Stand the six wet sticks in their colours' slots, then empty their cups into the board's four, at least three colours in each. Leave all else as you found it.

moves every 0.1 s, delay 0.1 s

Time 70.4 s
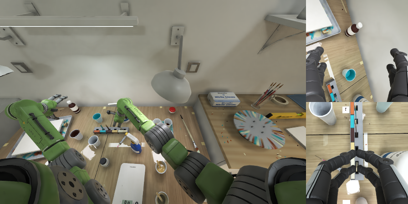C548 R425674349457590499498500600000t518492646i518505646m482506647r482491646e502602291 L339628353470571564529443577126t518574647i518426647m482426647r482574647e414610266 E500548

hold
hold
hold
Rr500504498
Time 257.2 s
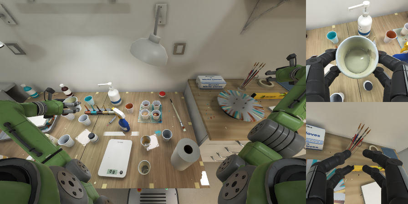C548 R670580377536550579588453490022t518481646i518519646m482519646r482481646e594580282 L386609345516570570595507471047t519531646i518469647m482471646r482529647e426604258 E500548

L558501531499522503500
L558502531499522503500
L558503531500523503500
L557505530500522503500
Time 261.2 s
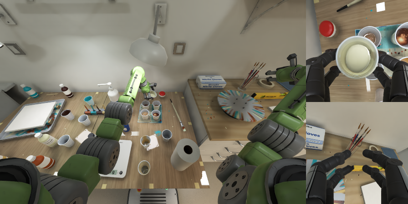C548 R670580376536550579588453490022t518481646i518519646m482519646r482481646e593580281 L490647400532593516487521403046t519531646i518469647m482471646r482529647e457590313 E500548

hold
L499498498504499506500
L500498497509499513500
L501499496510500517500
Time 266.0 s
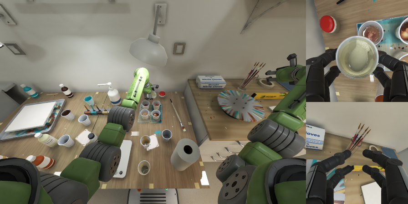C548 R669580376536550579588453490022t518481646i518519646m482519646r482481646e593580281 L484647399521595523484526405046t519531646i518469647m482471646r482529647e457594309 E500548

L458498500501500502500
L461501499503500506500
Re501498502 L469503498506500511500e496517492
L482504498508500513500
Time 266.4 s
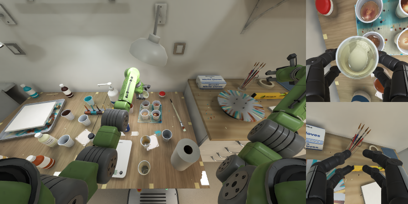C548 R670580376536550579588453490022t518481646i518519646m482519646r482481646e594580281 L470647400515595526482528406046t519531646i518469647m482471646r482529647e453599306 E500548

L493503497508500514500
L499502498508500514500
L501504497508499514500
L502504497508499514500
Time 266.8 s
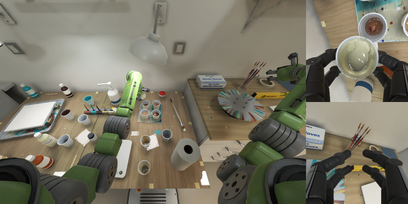C548 R670579376536550579588453490022t518481646i518519646m482519646r482481646e593579281 L467648399493592538475536410046t519531646i518469647m482471646r482529647e456605301 E500548

L503504497508500514500
L503504497508500514500
L503504496508500513500
L504505496508500513500
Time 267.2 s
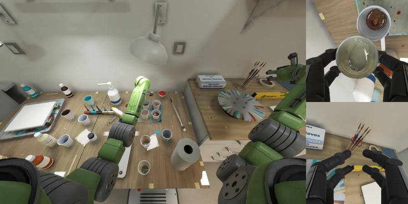C548 R669579376536550579588453490022t518481646i518519646m482519646r482481646e593579281 L468650399475584549467540414046t519531646i518469647m482471646r482529647e461611295 E500548

L504505496508500514500
L504503496508500514500
L504501496508500513500
L504498496508500513500
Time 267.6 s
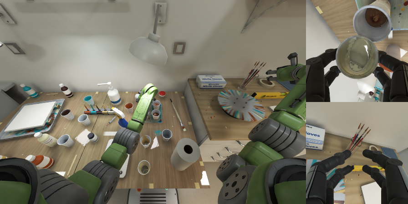C548 R669579376536550579588453490022t518481646i518519646m482519646r482481646e593579281 L469651398460571558459542419046t519531646i518469647m482471646r482529647e466616291 E500548

L504496496508500514500
L505495496508500514500
L505495495508500513500
L504493495508500513500
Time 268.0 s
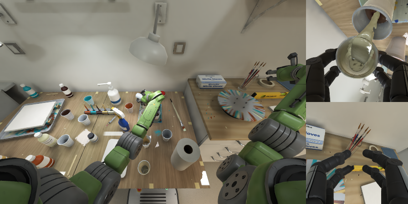C548 R669579376536550579588453490022t518481646i518519646m482519646r482481646e593579281 L471649397448556564451542424046t519531646i518469647m482471646r482529647e469619287 E500548

L504491495508500513500
L505490496508500513500
L505491496508500514500
L505491496508500514500
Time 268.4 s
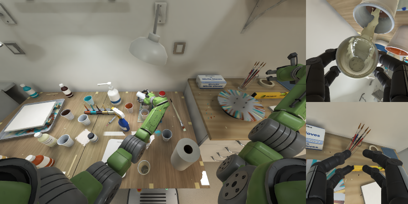C548 R669579376536550579588453490022t518481646i518519646m482519646r482481646e593579281 L473644396438535570442539429046t519531646i518469647m482471646r482529647e472621285 E500548

L505493496508500513500
L504495496507500511500
L503495496506500509500
L501497497504500506500
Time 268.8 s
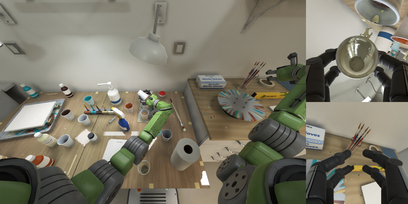C548 R669579376536550579588453490022t518481646i518519646m482519646r482481646e593579281 L475642395434518573436536432046t519531646i518469647m482471646r482529647e475622285 E500548

hold
hold
hold
hold
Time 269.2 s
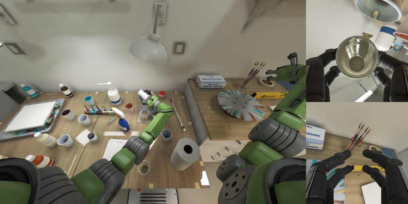C548 R669579376536550579588453490022t518481646i518519646m482519646r482481646e593579281 L476641394433514573434535433046t519531646i518469647m482471646r482529647e475622285 E500548

hold
hold
hold
hold
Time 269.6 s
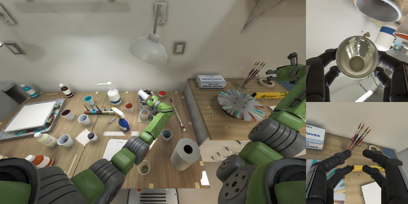C548 R669579376536550579588453490022t518481646i518519646m482519646r482481646e593579281 L476641394433514573434535433046t519531646i518469647m482471646r482529647e475622285 E500548

hold
hold
hold
hold
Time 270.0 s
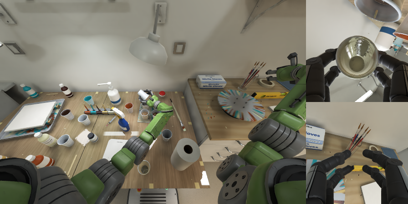C548 R669579376536550579588453490022t518481646i518519646m482519646r482481646e593579281 L476641394433514573434535433046t519531646i518469647m482471646r482529647e475622285 E500548

hold
hold
hold
hold
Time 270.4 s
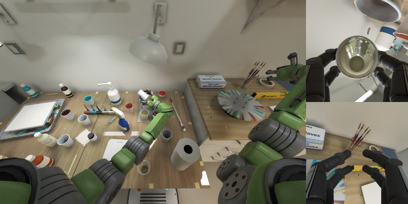C548 R669579376536550579588453490022t518481646i518519646m482519646r482481646e593579281 L476641394433514573434535433046t519531646i518469647m482471646r482529647e475622285 E500548

hold
hold
hold
hold
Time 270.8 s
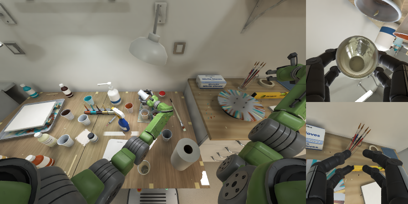C548 R669579376536550579588453490022t518481646i518519646m482519646r482481646e593579281 L476641394433514573434535433046t519531646i518469647m482471646r482529647e475622285 E500548

hold
hold
hold
hold
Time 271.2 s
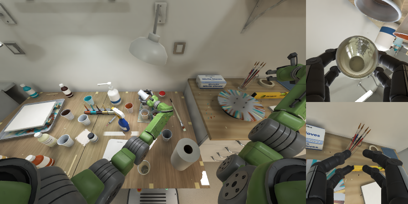C548 R669579376536550579588453490022t518481646i518519646m482519646r482481646e593579281 L476641394433514573434535433046t519531646i518469647m482471646r482529647e475622285 E500548

hold
hold
hold
hold
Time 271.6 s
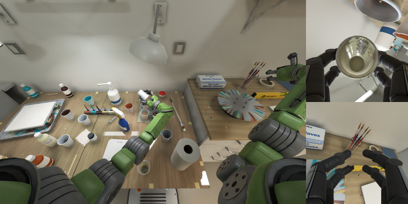C548 R669579376536550579588453490022t518481646i518519646m482519646r482481646e593579281 L476641394433514573434535433046t519531646i518469647m482471646r482529647e475622285 E500548

hold
hold
hold
hold
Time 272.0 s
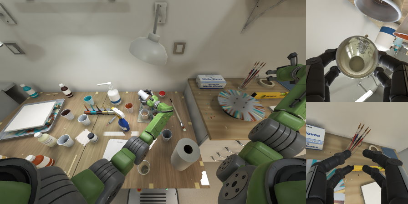C548 R669579376536550579588453490022t518481646i518519646m482519646r482481646e593579281 L476641394433514573434535433046t519531646i518469647m482471646r482529647e475622285 E500548

L496501501496500493500
L492505503491500485500
L489509504488499478500
L487513505486499474500
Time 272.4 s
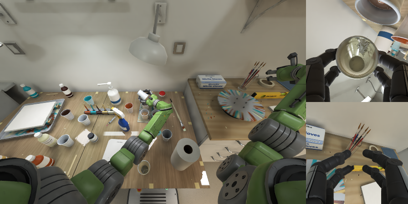C548 R669579376536550579588453490022t518481646i518519646m482519646r482481646e593579281 L474644395436530571440538430046t519531646i518469647m482471646r482529647e472621285 E500548

L488512506484500473500
L488509506484501472500
L489503505484500472500
L490497504484500473500
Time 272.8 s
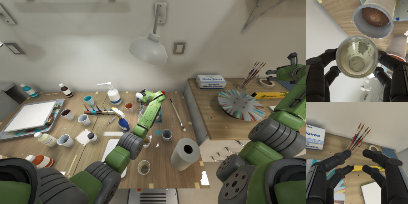C548 R669579376536550579588453490022t518481646i518519646m482519646r482481646e593579281 L469650398459571558459542419046t519531646i518469647m482471646r482529647e466616291 E500548

L492490504485500474500
L492488503486500474500
L492487502487500476500
L490487500489500478500
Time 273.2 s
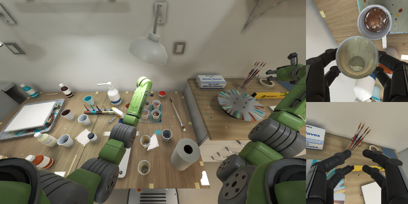C548 R669579376536550579588453490022t518481646i518519646m482519646r482481646e593579281 L467647399486589543472538412046t519531646i518469647m482471646r482529647e457606300 E500548

L479482497494496480500
L465476492498491481500
L455472488502488482500
L450471486505487483500
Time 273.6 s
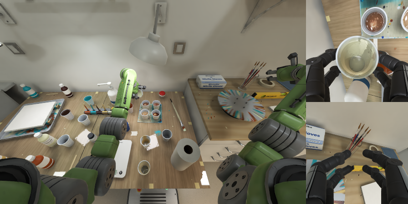C548 R670579376536550579588453490022t518481646i518519646m482519646r482481646e593579281 L454637397511592538494539408046t519531646i518469647m482471646r482529647e446602299 E500548

L448473486505486484500
L448475485505485484500
L449478485505485485500
L448481484504484486500
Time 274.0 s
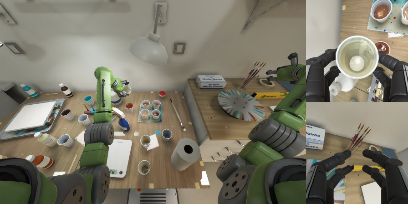C548 R670579376536550579588453490022t518481646i518519646m482519646r482481646e594579281 L433625391523584549524544414046t519531646i518469647m482471646r482529647e434603291 E500548

L447484482504483486500
L446487480504483486500
L446490478504482487500
L445492477503482488500
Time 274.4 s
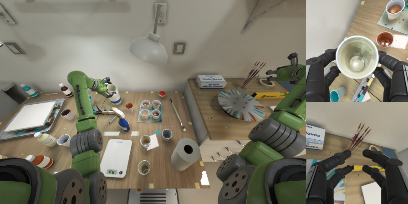C548 R670579376536550579588453490022t518481646i518519646m482519646r482481646e594579281 L410619384525576561554541426046t519531646i518469647m482471646r482529647e424605282 E500548

L446493477503482488500
L449494477502482489500
L456497479502484491500
L464498482501486493500
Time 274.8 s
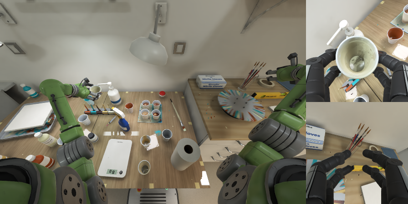C548 R670579377536550579588453490022t518481646i518519646m482519646r482481646e594579281 L391617375521570568575534443046t519531646i518469647m482471646r482529647e418605275 E500548

L472498485501489495500
L476499486501491496500
L472500484501490496500
L468499482501488495500
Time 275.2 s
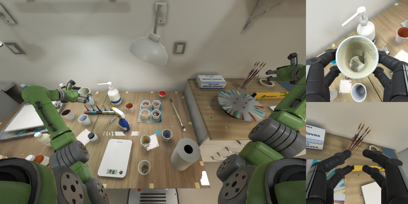C548 R670579377536550579588453490022t518481646i518519646m482519646r482481646e594579281 L378616369515567572586528456046t519531646i518469647m482471646r482529647e415606271 E500548

L478499487500491497500
L492500495
L499500499
hold
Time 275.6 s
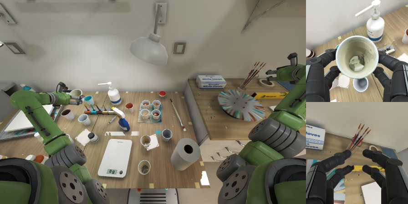C548 R670579377536550579588453490022t518481646i518519646m482519646r482481646e594579282 L371616365510567574590525465046t519531646i518469647m482471646r482529647e415606270 E500548

hold
hold
L500500499
L500500500
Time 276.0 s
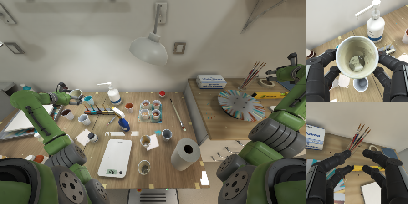C548 R670579377536550579588453490022t518481646i518519646m482519646r482481646e594579281 L371616365510567574590525465046t519531646i518469647m482471646r482529647e414606270 E500548

hold
hold
hold
hold
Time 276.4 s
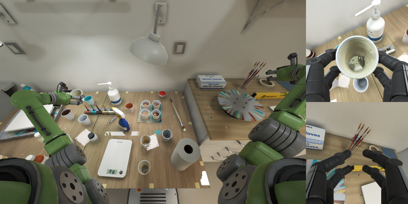C548 R670579377536550579588453490022t518481646i518519646m482519646r482481646e594579281 L371616366510567574590525465046t519531646i518469647m482471646r482529647e414606270 E500548

hold
hold
L479500487501492496500
L459500475501484492500
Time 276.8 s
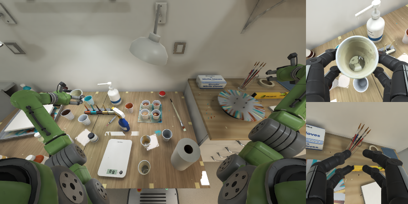C548 R670579377536550579588453490022t518481646i518519646m482519646r482481646e594579281 L370616365510567574591524466046t519531646i518469647m482471646r482529647e414606269 E500548

L455501471501483492500
L461501474501485494500
L469501479501488496500
L476500483500490498500
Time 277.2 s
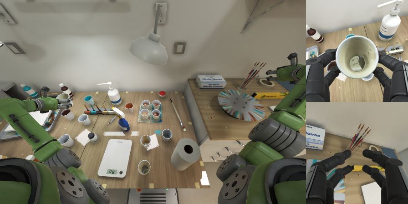C548 R670579377536550579588453490022t518481646i518519646m482519646r482481646e594579282 L352617354499565576598514489046t519531646i518469647m482471646r482529647e410605264 E500548

L474501482499489498500
L468503477500486496500
L461505471500483495500
L457506466500481496500
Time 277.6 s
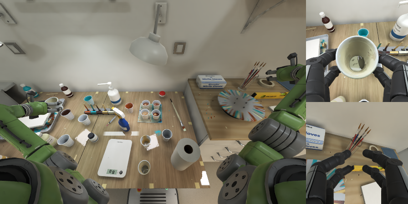C548 R670579377536550579588453490022t518481646i518519646m482519646r482481646e594579281 L339618345489566575599509507046t519531646i518469647m482471646r482529647e407605261 E500548

L458507465500481496500
L462509467499482497500
L467509471499484498500
L471509474499486498500
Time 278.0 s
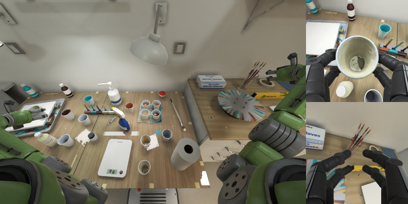C548 R670579377536550579588453490022t518481646i518519646m482519646r482481646e594579282 L321622331473567569594504534046t519531646i518469647m482471646r482529647e404605258 E500548

L469513471500485498500
L466518467500483498500
L465523464499482498500
L465526464499482499500
